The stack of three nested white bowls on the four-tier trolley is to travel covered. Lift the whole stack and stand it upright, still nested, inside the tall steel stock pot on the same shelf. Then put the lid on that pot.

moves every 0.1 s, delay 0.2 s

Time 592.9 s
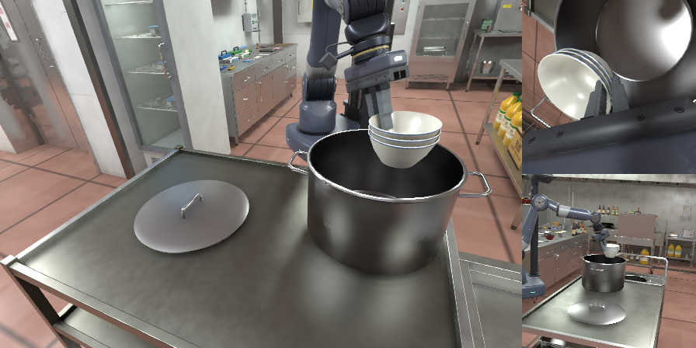C531 R559559380518592465457539582011e549486483

R500548501
R500550500
R500550501
R500548501
R500543501
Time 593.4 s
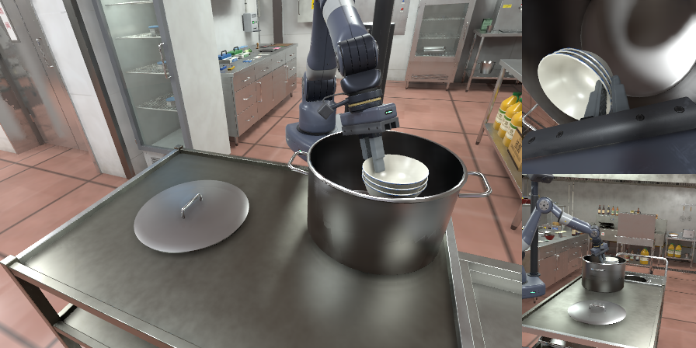C531 R559585380518592466457539582011e549491474

R500533501
R500524501
R500515501
R500509501
R500503501
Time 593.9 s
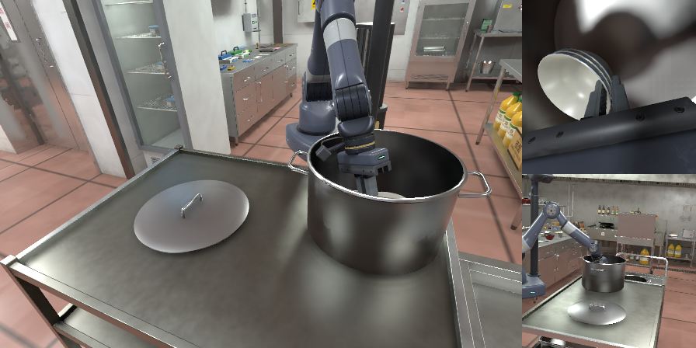C531 R559605380518592466457539582011e549497465

hold
hold
R500499501500500500500
hold
hold
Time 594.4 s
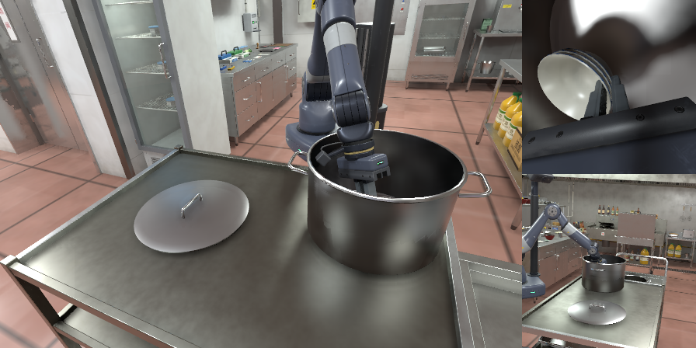C531 R559606380518592464457540581011e549497465

hold
R500499501500500500529
hold
hold
hold
hold
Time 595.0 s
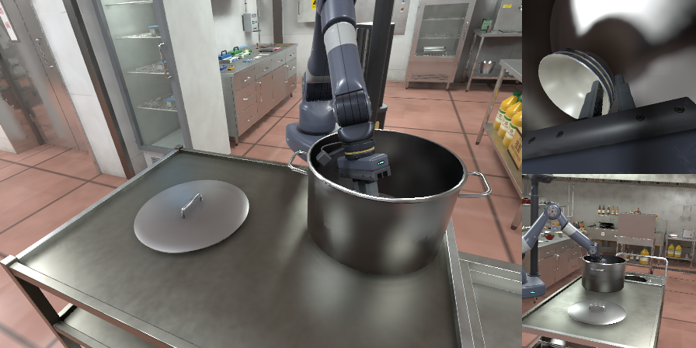C531 R559606380517592465457539581031e549497465

hold
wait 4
R499500501500500499500
hold
hold
hold
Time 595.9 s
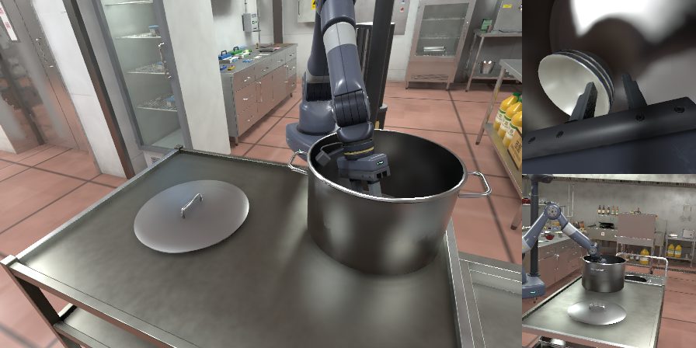C531 R559607380518592465457540581040e549497465

R499491501
R499481502
R498466503
R498454503
R497443502501500500500
R495439502502498501500
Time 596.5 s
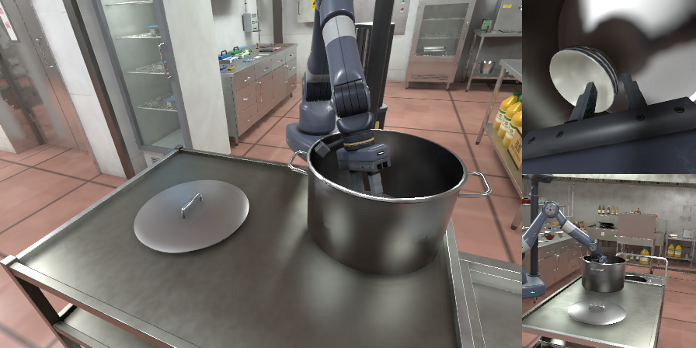C531 R558596381518592465457540581040e548492472

R488440503502496502500
R479444505503494503500
R462460508504491504500
R447478511505490505500
R439495512505490505500
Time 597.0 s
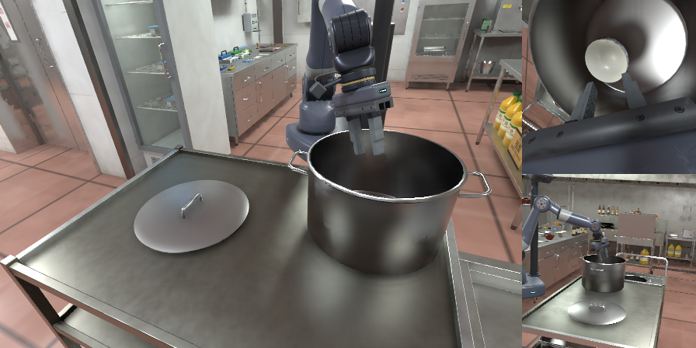C531 R551565382517594470450535579040e546487481

R437506512505490505500
R437512512505489505500
R438515513505489505500
R438516513505490505500
R439515512505490505500
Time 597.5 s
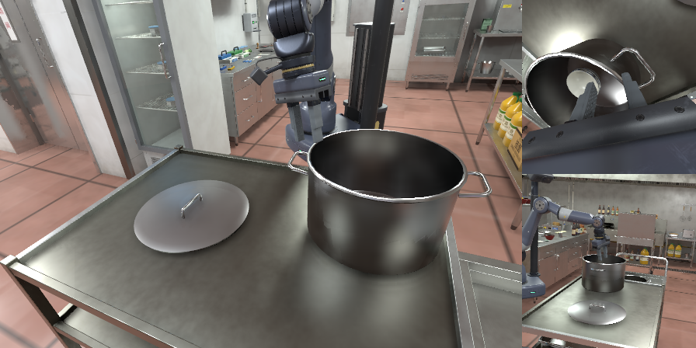C531 R517565388514597482432522570040e533491477

R439516512505490505500
R441519512504490505500
R440523513504490506500
R443526512505490506500
R446531511504491505500
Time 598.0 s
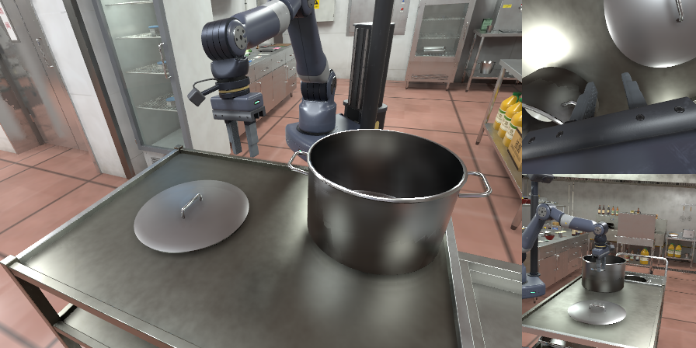C531 R483575394507599493418510557040e518501470

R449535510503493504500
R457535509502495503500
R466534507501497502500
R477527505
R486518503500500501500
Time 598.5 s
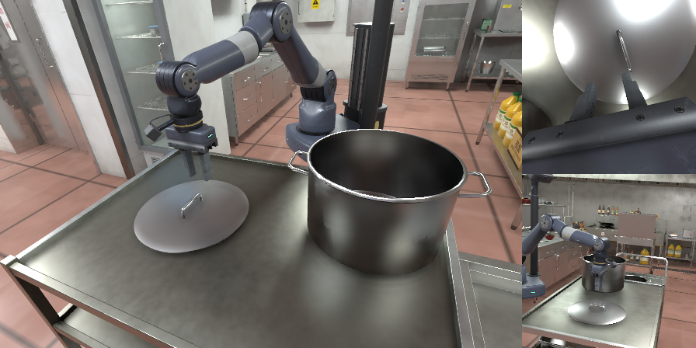C531 R456593399501600500411501545040e504515465

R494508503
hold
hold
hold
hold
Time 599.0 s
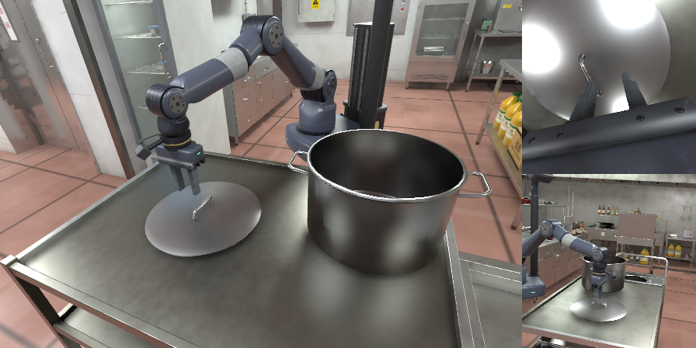C531 R450601400500600500410500545040e501518464

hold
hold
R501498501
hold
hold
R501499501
